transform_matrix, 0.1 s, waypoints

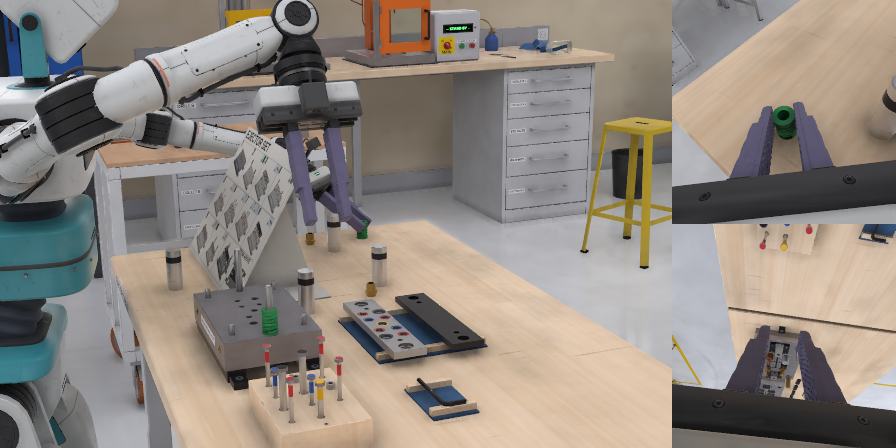R 482 -541 317, 9 -49 -87, 98 17 0, 34. L 689 412 34, 67 -47 -58, -58 -82 0, 24. Base. Camera 320 -1742 636, 14 95 -27, 99 -15 -3
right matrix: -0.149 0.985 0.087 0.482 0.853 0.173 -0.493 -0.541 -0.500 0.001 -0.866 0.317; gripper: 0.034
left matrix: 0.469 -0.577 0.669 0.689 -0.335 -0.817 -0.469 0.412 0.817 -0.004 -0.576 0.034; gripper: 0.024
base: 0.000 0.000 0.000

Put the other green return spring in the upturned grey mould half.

right matrix: -0.149 0.985 0.087 0.482 0.853 0.173 -0.493 -0.540 -0.500 0.000 -0.866 0.317
left matrix: 0.471 -0.588 0.658 0.689 -0.341 -0.809 -0.479 0.412 0.814 0.001 -0.581 0.033; gripper: 0.000
